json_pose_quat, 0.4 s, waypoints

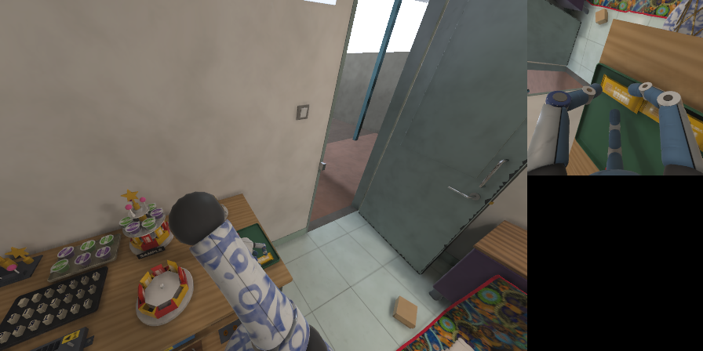R 420 -99 53, -16 -60 -79, 19 76 -62, 44, tips 0 -30 147, 26 15 147, -26 15 147. Base. Camera 34 107 771, 72 -42 -56, -50 -87 1
{"arm": {"position": [0.420, -0.099, 0.053], "rotation": [0.045, -0.118, -0.938, 0.324], "gripper": 0.044, "thumb": [0.000, -0.030, 0.147], "index": [0.026, 0.015, 0.147], "middle": [-0.026, 0.015, 0.147]}, "base": [0.000, 0.000, 0.000]}

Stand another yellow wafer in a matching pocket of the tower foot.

{"arm": {"position": [0.426, -0.097, 0.035], "rotation": [0.057, -0.127, -0.915, 0.378], "gripper": 0.045, "index": [0.026, 0.016, 0.147]}}
